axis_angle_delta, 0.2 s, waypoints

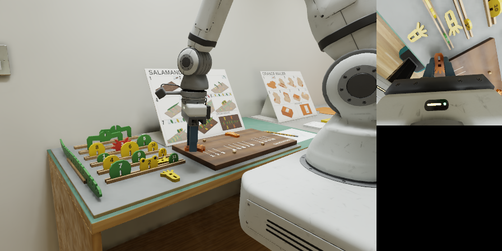R 405 103 75, 1 0 -100, 88 -47 1, 22. Base. Camera -97 521 293, 76 -61 -24, -62 -78 2

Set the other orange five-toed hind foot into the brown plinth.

position: -0.6 -8.2 0.3; rotation: -0.01 0.02 -1.00 17.6; gripper: 0.0
base: 0.0 0.0 0.0
